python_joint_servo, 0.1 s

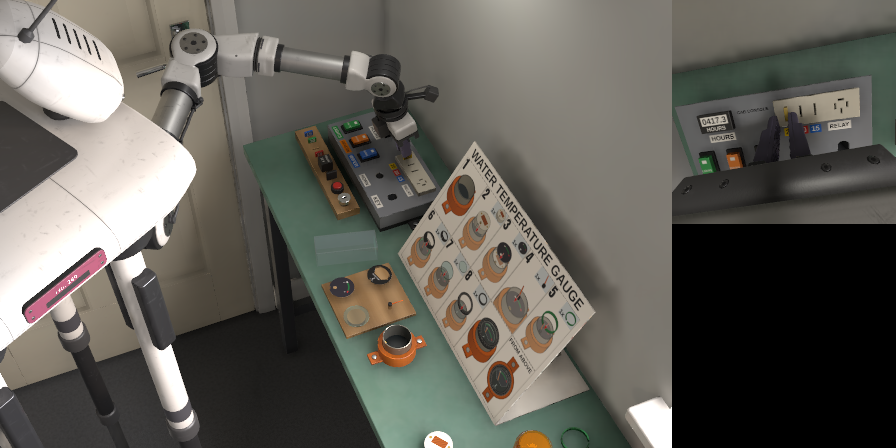R joints -34 100 98 93 88 71 -34, 821 -136 89, 21 -10 -97, -43 -91 0, 13. Torso joints 612. Base. Camera -347 -982 1514, 49 44 -76, 64 -77 -3
arm.servo_j([-0.589, 1.746, 1.704, 1.619, 1.530, 1.241, -0.597])
arm.gripper.move(0.013)
torso.move(0.612)
base.move(0.000, 0.000, 0.000)

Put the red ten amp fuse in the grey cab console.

arm.servo_j([-0.638, 1.787, 1.708, 1.663, 1.508, 1.284, -0.831])
arm.gripper.move(0.027)
